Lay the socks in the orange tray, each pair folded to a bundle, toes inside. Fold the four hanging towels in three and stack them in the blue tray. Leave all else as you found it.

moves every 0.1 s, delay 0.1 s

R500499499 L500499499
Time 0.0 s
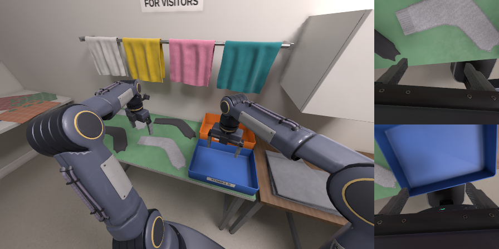C538 R544607345500600500589500454110e575544274 L446607380500600500589500454110e447539302 E527539

E510502
E536507
E569513
E598518
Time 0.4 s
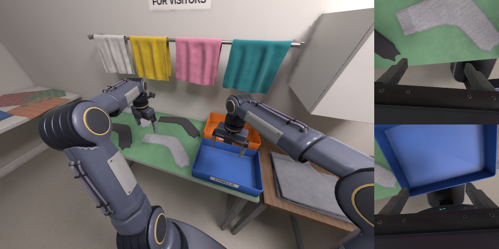C539 R552607343500600500585500448110e578544269 L456607384500600500585500448110e452538306 E532539

E610520
E603519
L500499498 E575514
hold
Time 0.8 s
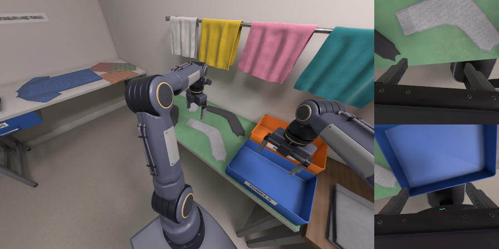C543 R593605315500600500556500417110e586543237 L524606392500600500556500417110e487537324 E556544

hold
hold
hold
hold
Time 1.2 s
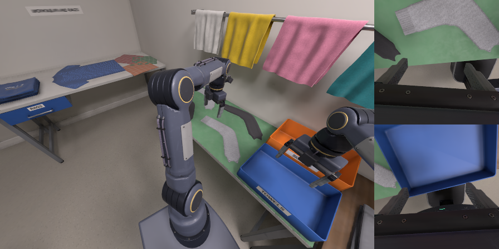C544 R601605306500600500547500412110e586542229 L539605390500600500547500412110e496537325 E562545

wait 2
B500502500
B501507501
B502515503
B503524505
R499500500 B504531506
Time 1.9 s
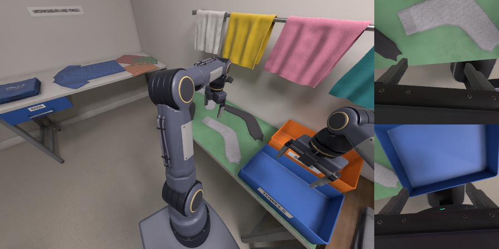C544 R601605306500600500547500412110e585542230 L539605390500600500547500412110e496537326 E562545

B505539507
B505545508
B506550509
B507557511
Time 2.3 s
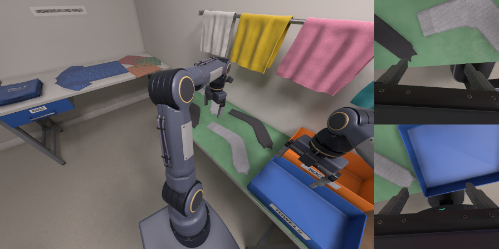C544 R601605306500600500547500412110e586542229 L539605390500600500547500412110e496537325 E562545

B507562512
B507566512
B508570513
B509571513
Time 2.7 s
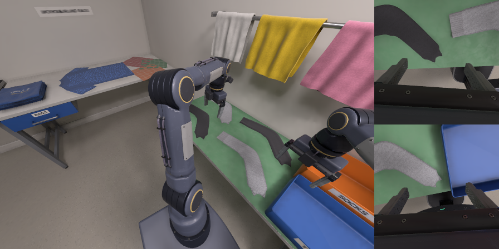C544 R601605306500600500547500412110e585542229 L539605390500600500547500412110e496537326 E562545

B509572513
B509575514
B508573514
B508575514
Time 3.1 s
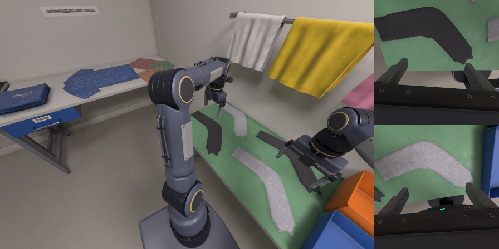C544 R601605306500600500547500412110e586542229 L539606390500600500547500412110e496537325 E562545

B508571513
B508568513
B508565512
B507561511
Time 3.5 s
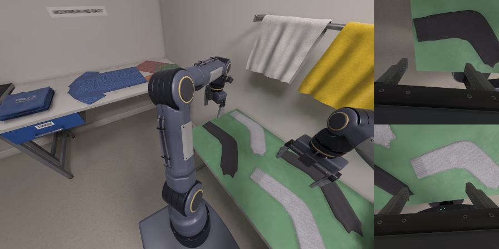C544 R601605305500600500547500412110e586542229 L539605390500600500547500412110e496537325 E562545

B507556510
B506551510
B505544508
B505538507
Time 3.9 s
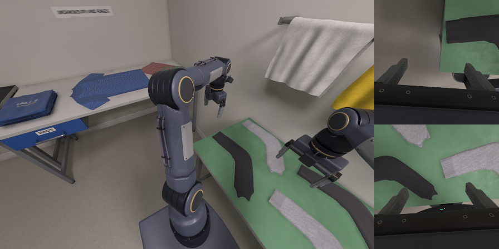C544 R601605305500600500547500412110e586542228 L539605390500600500547500412110e496537324 E562545

B504530506
B503523504
B501515502
hold
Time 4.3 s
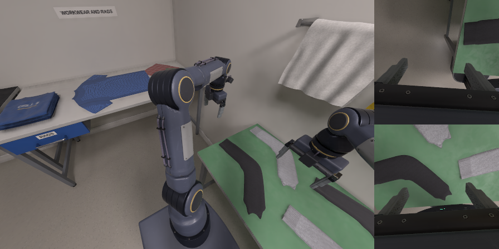C544 R601605305500600500547500412110e586542228 L540605389500600500547500412110e496537324 E562545

hold
hold
hold
hold
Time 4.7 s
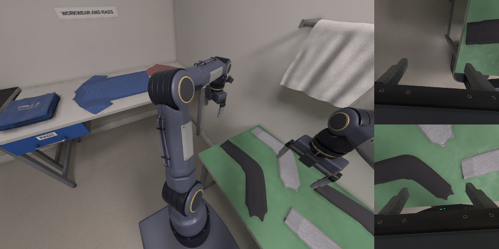C544 R601605305500600500547500412110e586542229 L539605390500600500547500412110e496537325 E562545

hold
hold
E499500
E487500
E463500
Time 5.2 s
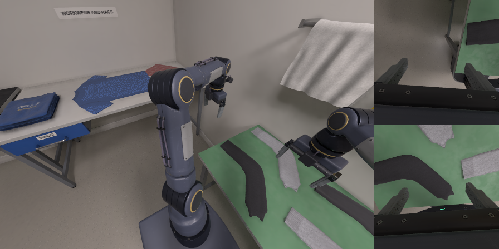C544 R601605306500600500547500412110e586542229 L539605390500600500548500412110e496537325 E562545

E429500
E396500
E369500
E355500
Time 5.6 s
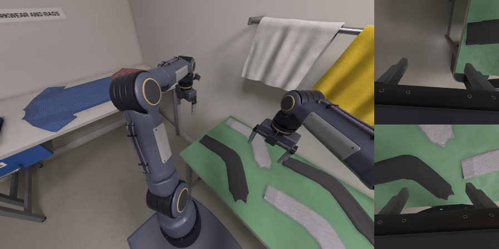C544 R576605330500600500571500430110e584542252 L492605393500600500571500430110e470537318 E545545

E355500
E368500
E393500
E428500
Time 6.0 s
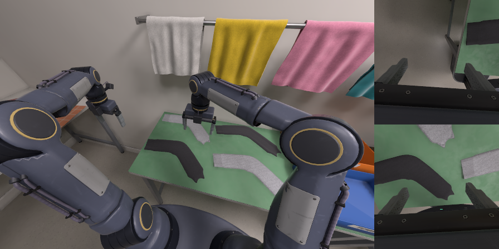C544 R511605353500600500598500482110e561542293 L406605358500600500598500482110e430537284 E511545

hold
hold
hold
hold
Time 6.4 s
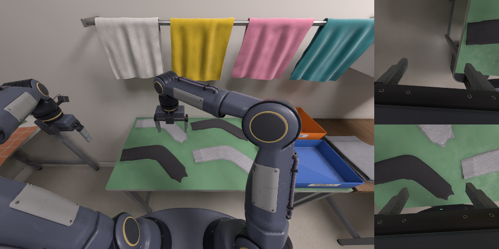C544 R489605352500600500600500500110e549542302 L385605338500600500600500500110e422537269 E500545

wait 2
R501501500500501500492 L503501502500500500492
R502509507501505500500 L511512515502500500500
R503517514501510500483 L520524530504499500483
R504522517501512500500 L524530537505499500500
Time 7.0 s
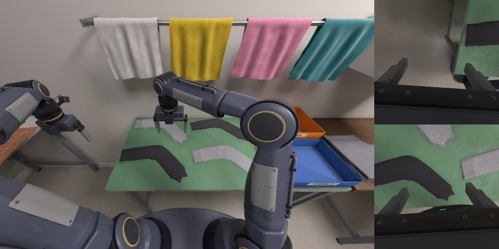C544 R488607353500600500600500497110e549543303 L387607340500600501600500501110e421537270 E500545

R504522517501513500483 L525529538505499500488
R504522517502513500500 L524527538506499501500
R504521517502513500492 L523526538505499501491
R504520515501513500500 L522525537505499500500
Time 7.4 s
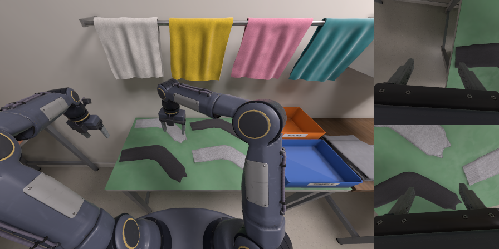C544 R490616361501600502598499479085e546546307 L396620356500600507600500502085e420540279 E500545

R504520515501513500492 L521523537505499500492
R504520515502513500500 L521522537506499500500
R504520516502513499491 L521521538506499500492
R504519514502512500500 L519518536506499500500
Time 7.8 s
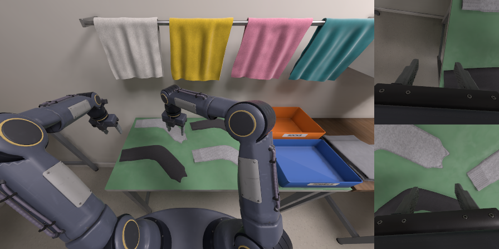C544 R491625367502600503592500461068e543549311 L405630372499599514600500504068e419545291 E500545

R504520514501512500496 L519517537505499501496
R505519513501511500500 L518516536504499501500
R505520514501511500496 L518516537503499500496
R505519513501510500500 L516514536503499500500
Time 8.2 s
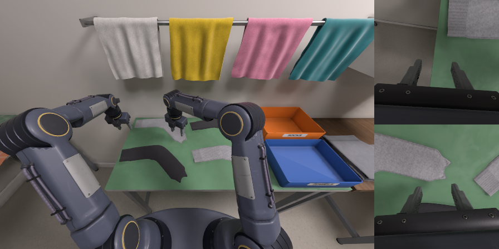C544 R492634374503600504584500446055e540553314 L412638388499598520600500505056e421552303 E500545

R505519512501509499496 L516513536503499500496
R505518512501509499500 L515512536
R505517511501510500496 L514511535502500500496
R505518512501510500500 L515510536502500500500
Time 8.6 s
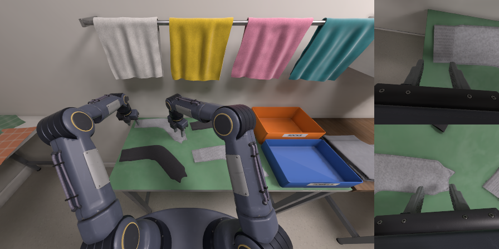C544 R494642379505600505576499435047e538558318 L418644403499597523600500507048e425561315 E500545

R505516510501509500500 L513508532502499501500
R503510505 L509504520
R502503501500502500500 L503501507
L500498499501500500500
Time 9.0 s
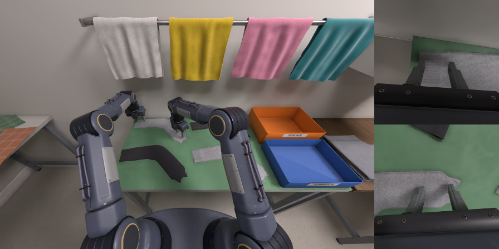C544 R495649383505600505567500426043e536562321 L423648415498597525600500507044e430571325 E500545

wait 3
L500499499
hold
R501498499 L500498498
hold
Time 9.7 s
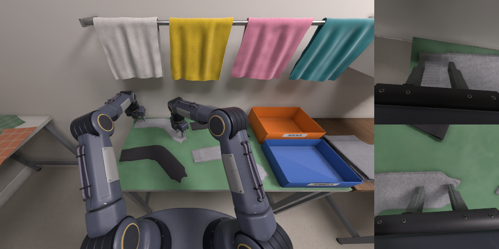C544 R496648383505600505567500426043e536562321 L423648416498597526600500507044e430571325 E500545

hold
hold
R501503499 L501502500
R501507499 L501506501
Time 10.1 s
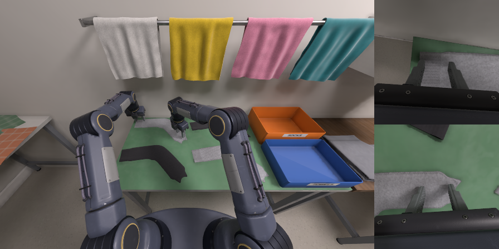C544 R496648383505600505567500426043e536562321 L423648416498597526600500507044e429571324 E500545

R501509500 L501508502
R501508500 L501507501
R501505499 L501504500
hold
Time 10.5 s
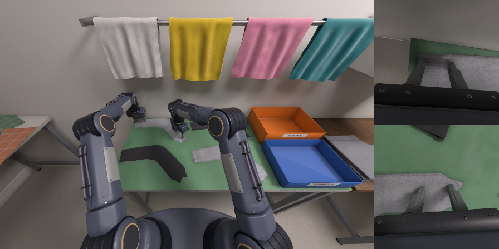C544 R496652384505600505567500426043e535563322 L423651416498597526600500507044e430573326 E500545

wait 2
R501500499500500500490 L501501499500500500490
R501500499500500500490 L501501499500500500490
R501501499500500500490 L501501499500500500490
hold
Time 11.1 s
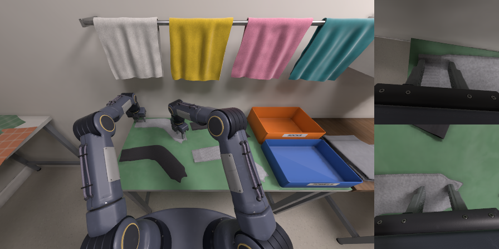C544 R496652384505600505567500426035e535563322 L423651417498597526600500507044e430573326 E500545

R501500499500500500503
hold
R501500499500500500493 L501501498500500500492
hold
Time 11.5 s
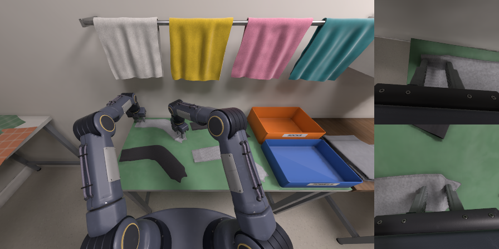C544 R496652384505600505567500426037e535563322 L423651417498597526600500507035e430573326 E500545

R501500500500500500490
hold
hold
hold
R501500499500500500493 L501501499500500500493
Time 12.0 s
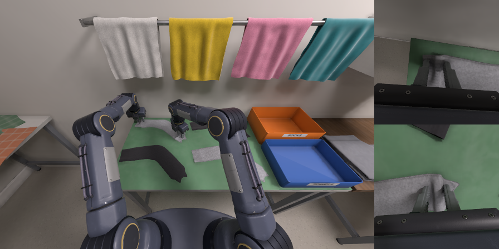C544 R496652384505600505567500426027e535564322 L423651417498597526600500507027e430573326 E500545

hold
hold
hold
R501500499500500500492 L501501499500500500492
hold
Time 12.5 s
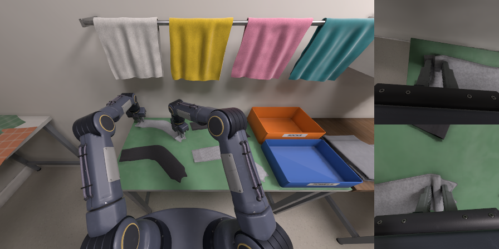C544 R496652384505600505567500426020e536564322 L423651417498597526600500507020e430573326 E500545

hold
hold
R501500499500500500495 L500501499500500500495
hold
R501500499500500500503 L501501499500500500503
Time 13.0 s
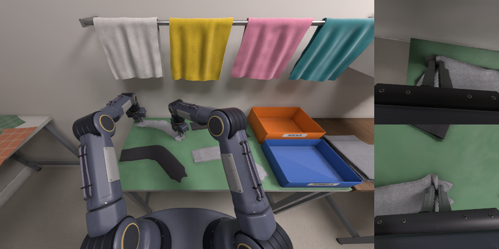C544 R496652384505600505567500426005e536564322 L423651417498596526600500507006e430573326 E500545

hold
R500500499500500500495 L501501499500500500495
hold
hold
hold
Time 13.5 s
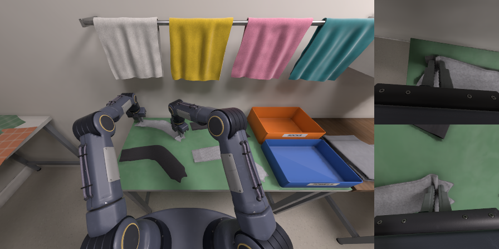C544 R496652384505600504567500426007e535564322 L423651417498596526600500507008e430573326 E500545

hold
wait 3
R502492497 L500492495
R502483494 L501484492
R503477492 L502477490
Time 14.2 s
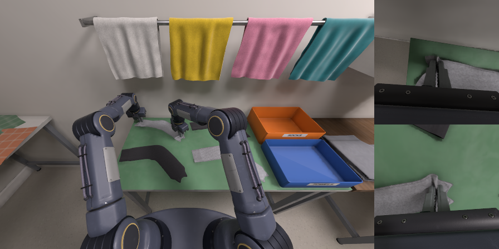C544 R496651383505600504567500426003e536563321 L424651416498597526600500507003e429572325 E500545

R504477490 L503477489
R504477490 L504477488
R505476489 L504476488
R506475487 L505474487
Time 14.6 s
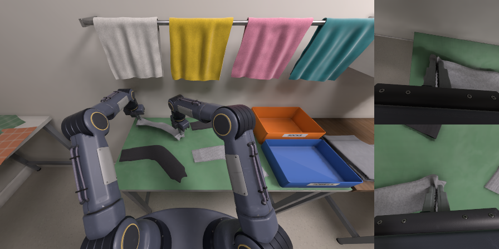C544 R497642380505600505567500426003e538557317 L424642412498596526600500507003e429565320 E500545

R507472486e512485488 L506471485499500500500
R509470483e514485487 L508470483
R511469482500499499500 L510469483
R512470481 L511470482499499500500
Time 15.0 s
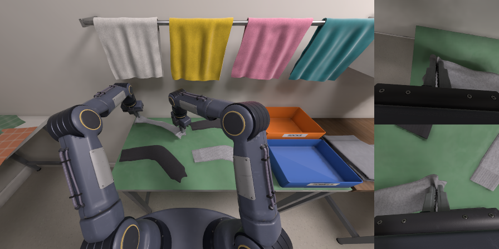C544 R499631375505600505567500426003e543551312 L427631406498597526600500507003e430557314 E500545

R513473481 L513472481
R515481481 L514480481
R517487482499499500500 L515486482499499500500
R518492482 L516493482
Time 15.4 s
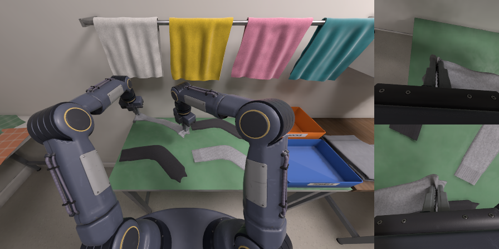C544 R504620367505600505568500427003e549544304 L431620399498597525600500508003e431550307 E500545

R519497483 L518497483498499500500
R522500484500499500500 L520499482
R524500484 L522499482
R527499484 L525500482499499500500
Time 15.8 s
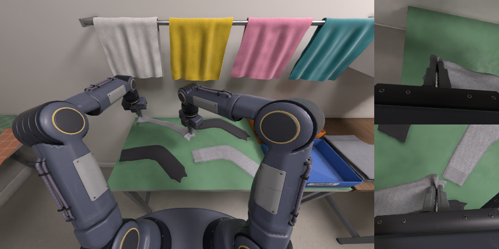C544 R512618360505600504569500428003e556539298 L439618392498597523600500510003e433546302 E500545

R528499484499499501500 L527499483498499500500
R532500484 L530499482498499500500
R533499484 L532499482
R535499484 L534500482499499500500
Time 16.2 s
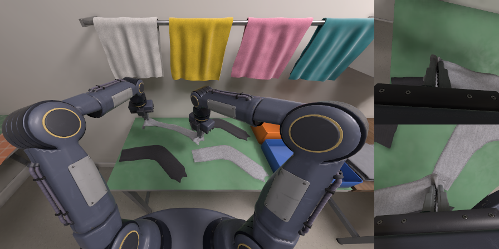C544 R524619354504600504570500428003e564536291 L450618385497598521599500511003e436542298 E500545

R537499484500499500500 L536500483498499499500
R541500485499499500500 L539500482
R542499485499499500500 L540499482498499500500e510498500
R544499485 L543499482
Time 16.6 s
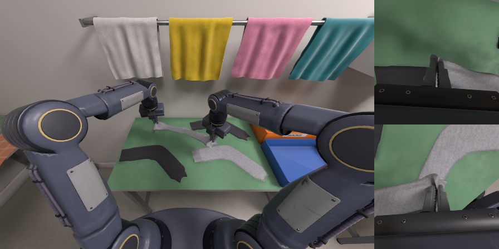C544 R539618348503600504571500429003e573534281 L464618379498598519599500512003e440540296 E500545

R546499485500499500500 L546499483498499500500
R548500486 L547500483
R550500486 L549500483
R552499485499499499500 L550500482499499499500
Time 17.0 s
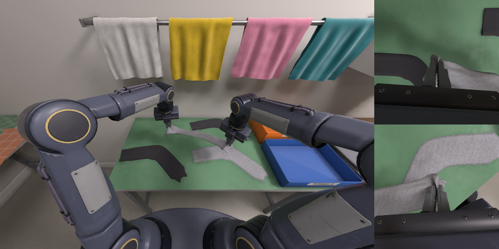C544 R558618343503600503571500430003e581534271 L483618372497599517599500513003e446539297 E500545

R552499486 L551499482498499499500
R556499486499499500500 L554499482
R553500487 L551500484499499500500
R533499492 L533500489
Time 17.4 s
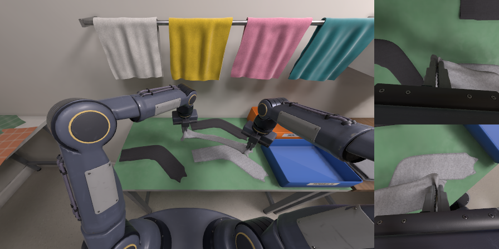C544 R580618337502600502572500431003e584534262 L505618365498599515599500514003e456540299 E500545

R511499497
hold
R499499499
hold
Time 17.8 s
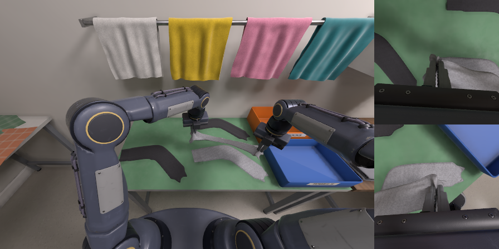C544 R588618335503600502572500431003e585534260 L513618362498599514599500515003e461541300 E500545

hold
hold
L498500500
hold
hold
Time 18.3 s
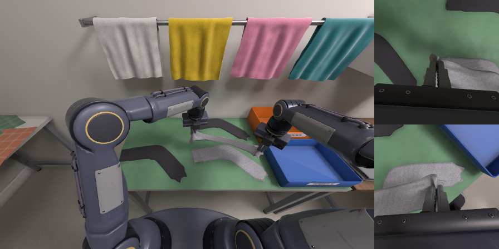C544 R589618335503600502572500431003e585534260 L513618362498599514599500515003e461541300 E500545

L499499499
hold
R504507498 L503507498
R512521497 L511521497
R518531496 L515532496
